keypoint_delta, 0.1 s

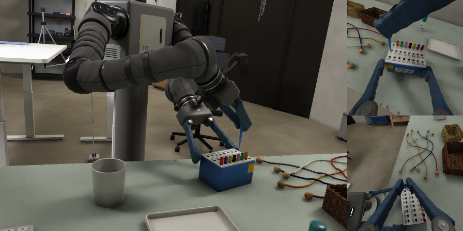R 203 218 751, 62 68 38, 53 0 -85, 8. L 142 313 756, 43 57 -69, -85 0 -53, 119. Camera 372, 2 27 96, 100 -8 0

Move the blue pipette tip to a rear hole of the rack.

R495504508502499497497499505 L500500500509500506491500494
